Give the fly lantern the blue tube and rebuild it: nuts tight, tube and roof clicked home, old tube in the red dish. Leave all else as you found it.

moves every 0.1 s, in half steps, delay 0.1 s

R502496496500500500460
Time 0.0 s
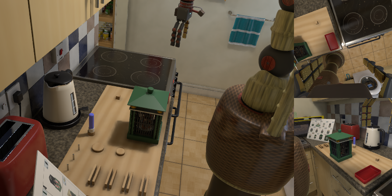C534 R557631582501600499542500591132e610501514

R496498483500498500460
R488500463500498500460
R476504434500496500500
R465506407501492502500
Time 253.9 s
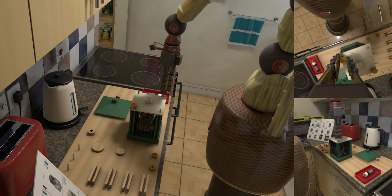C534 R538655504500600500455500410022e601502489

R506522501
R506512501
hold
hold
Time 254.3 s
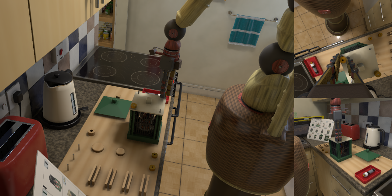C534 R538659503500600500455500411022e598504490

hold
R503504500
R503510500
R503512500
R501510502
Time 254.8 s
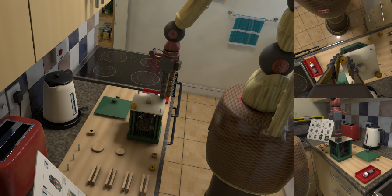C534 R538660503500600500455500410022e597505490

hold
R503508503
R503500503
R504494502
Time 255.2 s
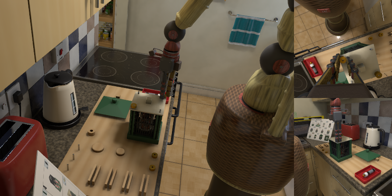C534 R538660503500600500455500411022e596505490

R504492502
hold
hold
R501496502500546500500
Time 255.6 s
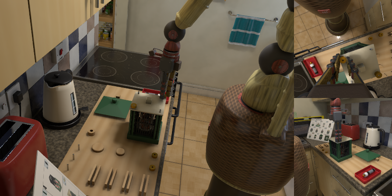C534 R538660503500600500455500410022e597505490

R501498502500592500500
R503500500498614501500
R503500500498614501500
R504500502498616501500
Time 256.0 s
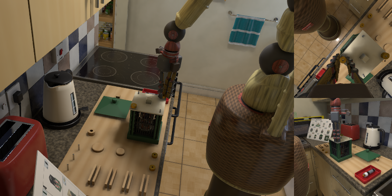C534 R538660503500600500411500454022e597505490

R504500502498616501500
R504500502498616501500
R504500502498616501500
R504498502498616501500
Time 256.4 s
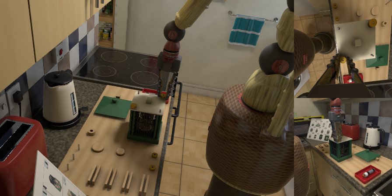C534 R538660503500600500406500534022e597505490

R504498502498616501500
R506498501498614501500
R506500501498614501500
R504498499497616500500
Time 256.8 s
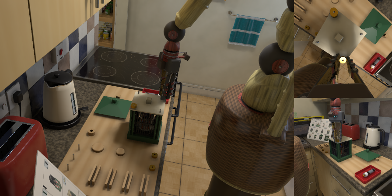C534 R538660504500600500461500592022e597505490

R504498499497616500500
R504498499497616500500
R504500499498616501500
R504500499498616501500
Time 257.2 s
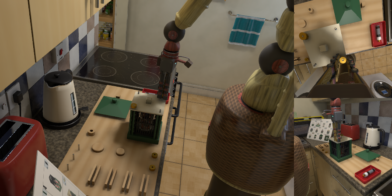C534 R538660504500600501543499590022e596505490

R504500499497616503500
R504500499496616501500
R504498499497614503500
R503498497498614501500
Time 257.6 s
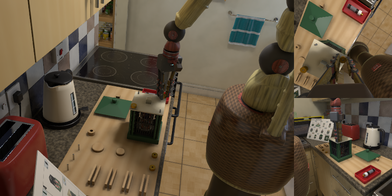C534 R538660504500600500596500529022e596505490

R502498499498616501500
R502498499498616501500
R502498499498616501500
R502498499498616501500
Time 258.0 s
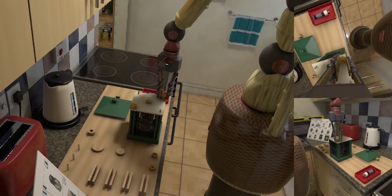C534 R538660504501600500586500449022e596505490

R502498499498616501500
R503498500498616501500
R503498500498608501510
R503498500498572501508
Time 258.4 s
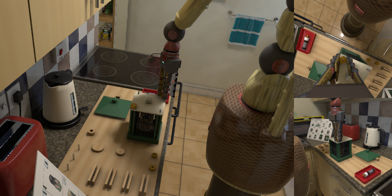C534 R538660503501600500521500402022e596505490

R503498500498532501500
hold
R503498500498494501500
R503498503500454500500
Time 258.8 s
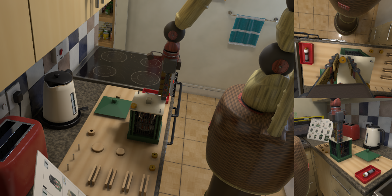C534 R538661503500600500498500400030e596505490

R503498503501412502500
R503496500501388502500
R504496499500384500500
R503496500500384500500
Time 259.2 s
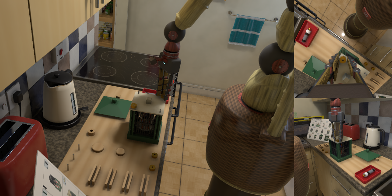C534 R538661503500600500557500418030e596505490

R503498503500384500500
R503498503501384502500
R504498502501384502500
R503496500500384500500
